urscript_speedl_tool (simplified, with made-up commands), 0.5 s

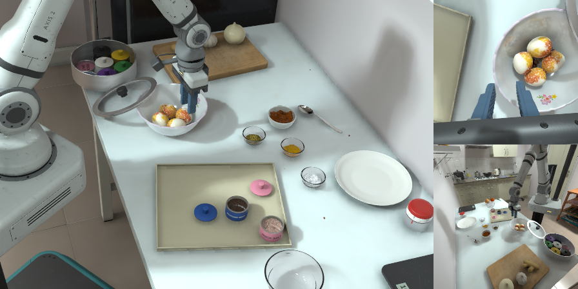R -9 960 1203, -1 100 1, -47 -1 88, 30. Base. Camera 1086, 5 67 74, 100 -7 0

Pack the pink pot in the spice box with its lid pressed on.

speedl(in_tool([-0.079, -0.221, 0.002, 0.00, 0.00, 0.00]), a=5)
rq_move(184)
set_base([0.000, 0.000, 0.000])
